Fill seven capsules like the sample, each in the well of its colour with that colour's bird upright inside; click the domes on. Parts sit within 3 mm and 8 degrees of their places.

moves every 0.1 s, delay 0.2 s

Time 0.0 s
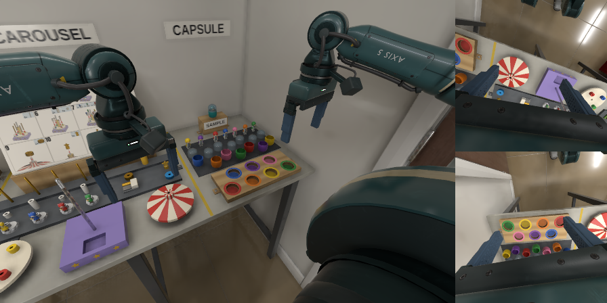C537 R544562355500600501420500440110e604527313 L458569317500600501419501441110e409514259 E464537

hold
R500498500 L500498500
R500492500e500493500 L500493500e500493500
R500485500e500484500 L500485500e500485500
R500480500e500480500 L500479500e500480500
R500475500e499479501 L500475500e501478500
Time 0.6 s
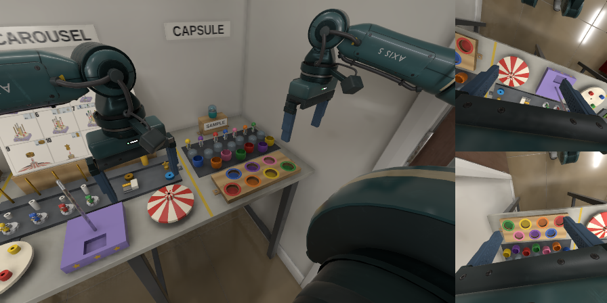C537 R544562355500600501420500440110e604527313 L458569317500600501419501441110e409513259 E464537

R500475500e499479501 L500475500e501478499
R500480500e500481500 L500480500e500481500
R500483500e500481500 L500483500e500481500
R500482500e500481500 L500482500e500481500
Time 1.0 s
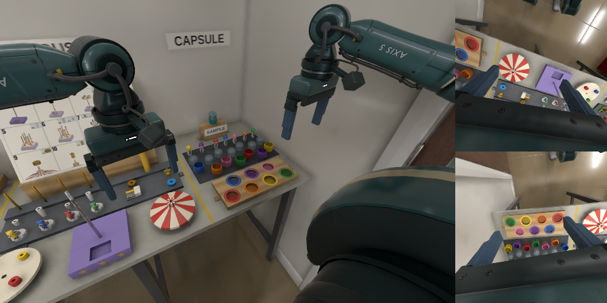C537 R544560355500600501420500440110e604526313 L458567317500600501419501441110e410513259 E464537

R500481500e500481500 L500481500e500481500
R500481500e500481500 L500482500e500481500
R500482500e500481500 L500482500e500481500
R500482500e500482500 L500482500e500482500
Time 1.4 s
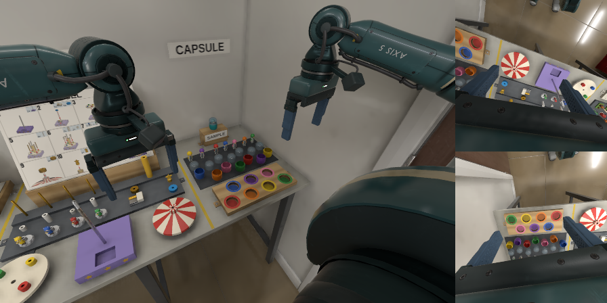C537 R544560355500600500420500440110e604526313 L458567317500600501419501441110e410513259 E464537

R500481500e500482500 L500481500e499482500
R500485500e501482500 L500485500e499483501
R500492500e501487500 L500492500e499487501
Re500495500 Le500495500
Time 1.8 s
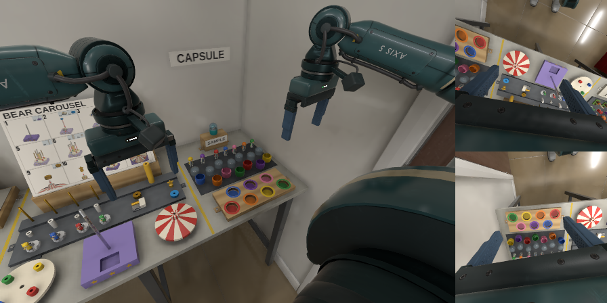C537 R544561355500600501420500440110e604527313 L458568317500600501419501441110e410514260 E464537

L500500500
hold
hold
hold
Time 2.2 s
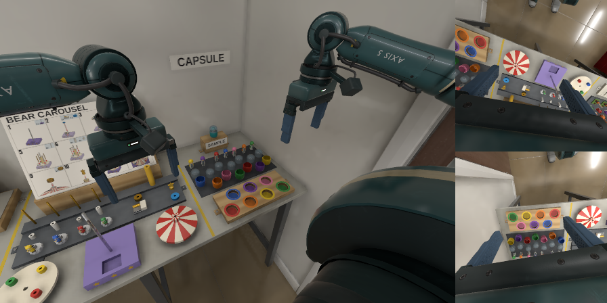C537 R544562354500600500420500440110e604527313 L458569317500600501419501441110e410514259 E464537

B502498503
B509493510
B520486520
R499501503 B530479530
B536474537
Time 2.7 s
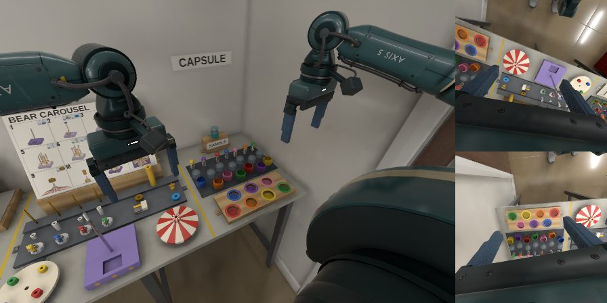C536 R544562355500600501420500440110e603527317 L458569317500600501419501441110e409514261 E464537

B541472542
B543471544
B542471544
B538473540
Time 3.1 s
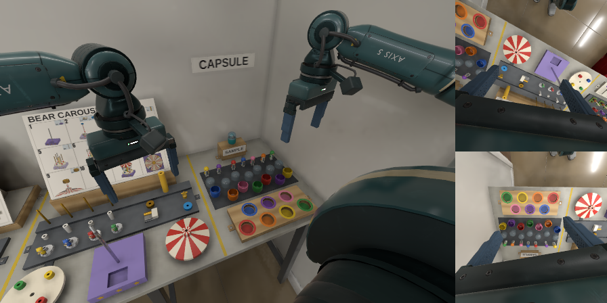C537 R544562355500600501420500440110e602527318 L458569317500600501419501441110e408514261 E464537

B533477534
B525483525
B515490516
hold
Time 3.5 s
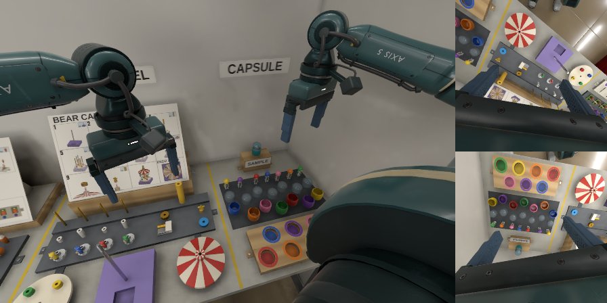C537 R544562354500600500420500440110e603527314 L458569317500600500419501441110e409513259 E464537

hold
hold
hold
hold
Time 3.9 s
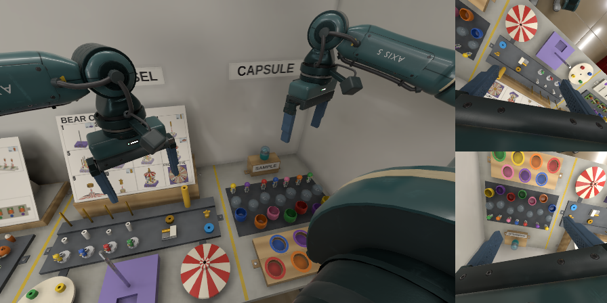C537 R544562355500600501420500440110e604527313 L458569317500600501419501441110e409514260 E464537

hold
hold
hold
E510501
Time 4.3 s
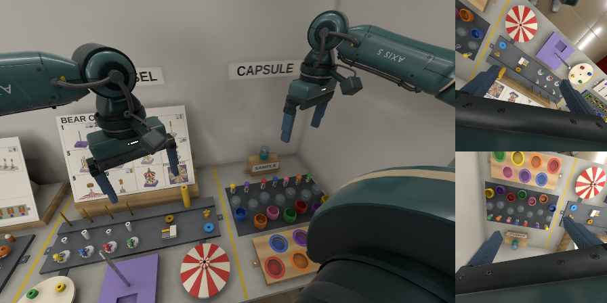C537 R544562355500600501420500440110e604527313 L458569317500600501419501441110e410514259 E464537

E535504
E565508
E585511
E587511
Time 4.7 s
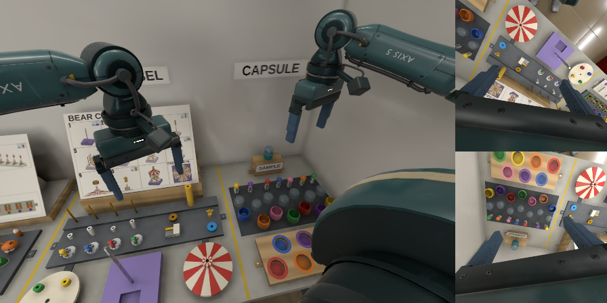C537 R554562351500600501415500447110e610527304 L466569320500600501415501448110e412513267 E469537

E567508
hold
hold
hold
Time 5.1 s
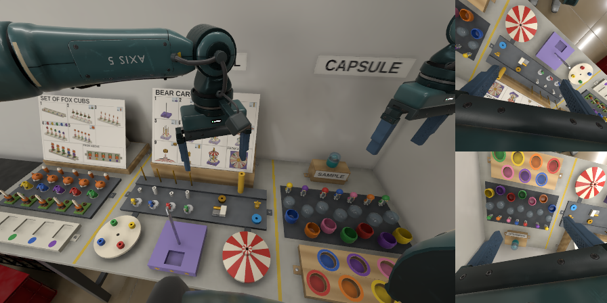C540 R592561326500600501402500478110e629526263 L498568327501600500402501479110e430512294 E488540

hold
hold
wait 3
R500502501500502500500
R500506502500506501500
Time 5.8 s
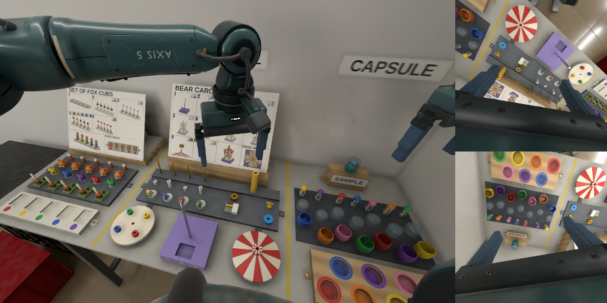C540 R595561322500600501402500481110e630526259 L501568327501600500402501482110e432512297 E490540

R501510504500511501500e501508502
R501514506500514502500e501512504
R500518507499518502500e501513505
R499521508499521502500e500513507
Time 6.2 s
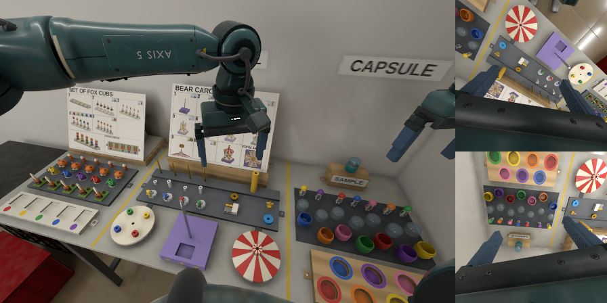C540 R595565324498600500400498496110e630529259 L501568327501600500402501482110e432512297 E490540

R497525509499524502500e500514507
R496528510498527502500e500517508
R494530511498528502500
R491533512497530502500
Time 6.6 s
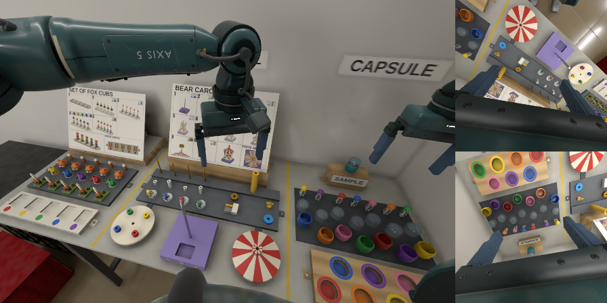C540 R594576328495600499406495532110e630536263 L501568327501600500402501482110e432512297 E490540

R489534512497531501500e497520514
R487534512497531500500e497514513
R484534512498531499500e494514516
R482533512498530499500e493515517
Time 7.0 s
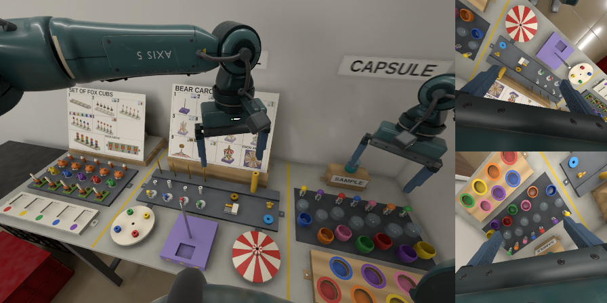C540 R589592333492600498431496572110e629544268 L501568327501600500402501482110e432513297 E490540

R481533510497529499500e493515515
R480531510498528498500e491513518
R480528509499526497500e491511517
R481525508499524497500e491510516
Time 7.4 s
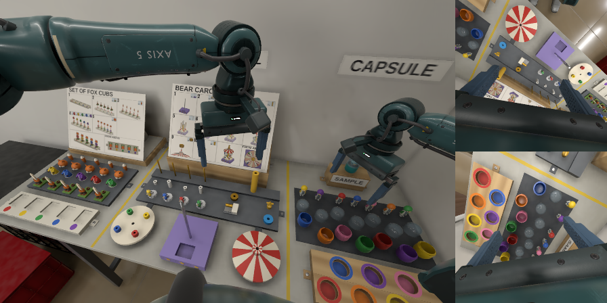C540 R581606338493600497468501595110e625551276 L501568327501600500402501482110e432512297 E490540

R482523507500522497500e491508515
R483520507501520497500e491506514
R485517505501517497500e492505512
R488514504501514498500e493505510
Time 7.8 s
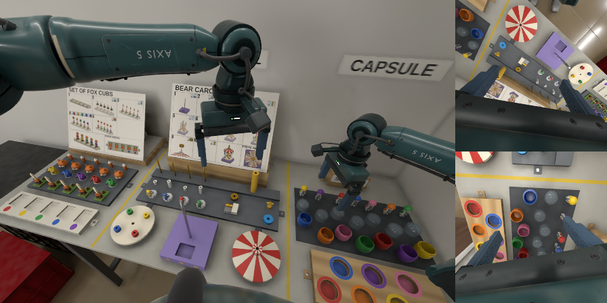C540 R573616341497600498502502600110e621555283 L501568327501600500402501482110e432512297 E490540

R490511504501511498500e494503509
R493508503501508498500e495502507
R494506502501506499500e497499505
Re499499502
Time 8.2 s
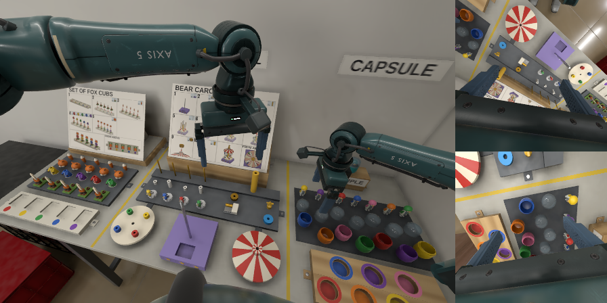C540 R568621342500600500520500598110e618556287 L501568327501600500402501483110e432512297 E490540

R499500500500501500500
R500500500
hold
hold
R499509498
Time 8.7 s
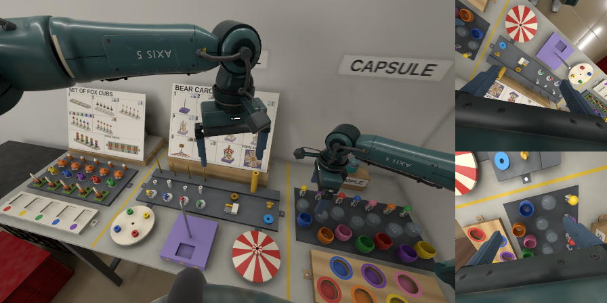C540 R567622343500600500523500597110e618556288 L501568327501600500402501482110e432512297 E490540

R499519497
R498529496
R497536495500500500460
R497537495500500500460
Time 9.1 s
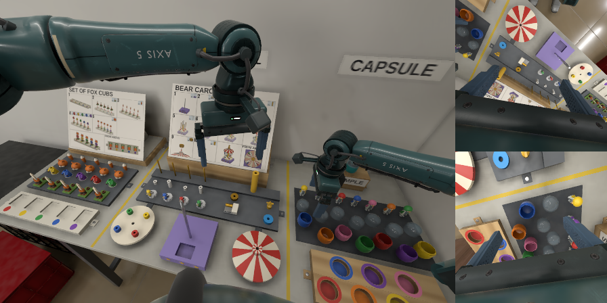C540 R567630342500600500523500597110e617559288 L501568327501600500402501482110e432512297 E490540

R498533496500500500460
R498525497500500500461
R499517498
R500509499
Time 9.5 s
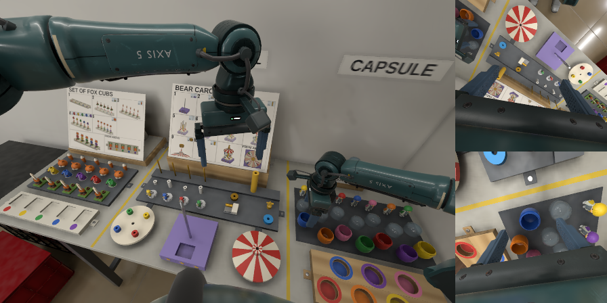C540 R566644339500600500522500597078e614564288 L501568327501600500402501482110e432512297 E490540

hold
hold
hold
R500505500
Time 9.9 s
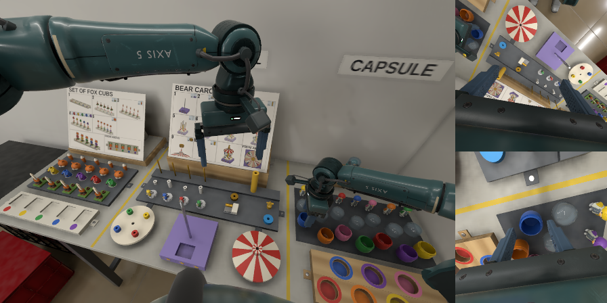C540 R566646339500600500522500597057e614565288 L501568327501600500402501482110e432512297 E490540

R499511500
R499513499
R500511500
R500508500
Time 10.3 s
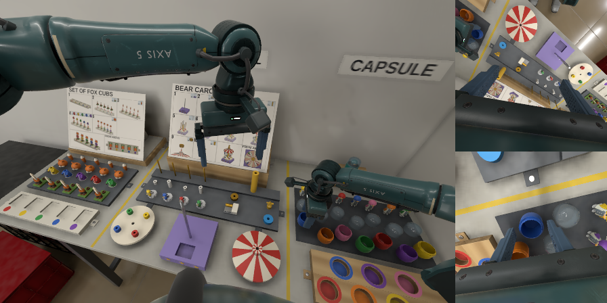C540 R566650339500600500523500597057e613567289 L501568327501600500402501482110e432512297 E490540

R500504500500500500482
R500502500
R500502500
hold
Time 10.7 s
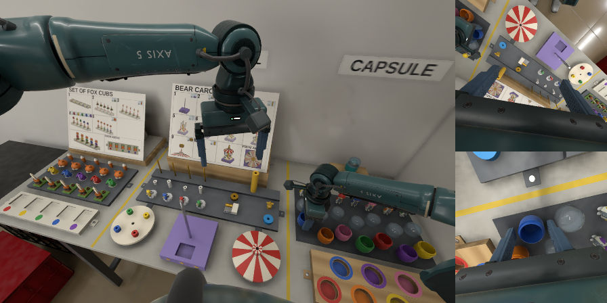C540 R566652339500600500523500597047e612568289 L501568327501600500402501482110e432512297 E490540

hold
hold
R500501500500500500493
R500501500500500500504
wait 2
R500493500
R501484499
R503475495
